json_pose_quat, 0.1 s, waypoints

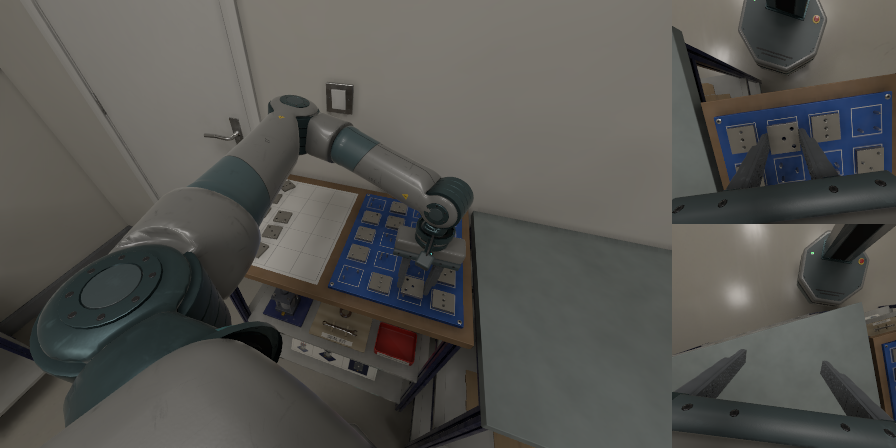R 519 -345 251, 0 0 -100, 0 100 0, 128. L 483 152 47, 0 0 -100, -42 91 0, 50. Base. Head 44 44. Camera 115 56 582, 51 49 -70, 69 -72 0
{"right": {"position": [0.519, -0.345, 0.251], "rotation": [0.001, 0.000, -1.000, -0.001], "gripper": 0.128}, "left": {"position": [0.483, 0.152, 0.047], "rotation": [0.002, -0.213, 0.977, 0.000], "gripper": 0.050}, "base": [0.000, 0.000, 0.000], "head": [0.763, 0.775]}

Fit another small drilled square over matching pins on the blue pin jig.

{"right": {"rotation": [0.001, 0.000, -1.000, 0.000]}, "left": {"position": [0.483, 0.152, 0.026], "rotation": [0.002, -0.215, 0.977, 0.001], "gripper": 0.040}, "head": [0.758, 0.774]}
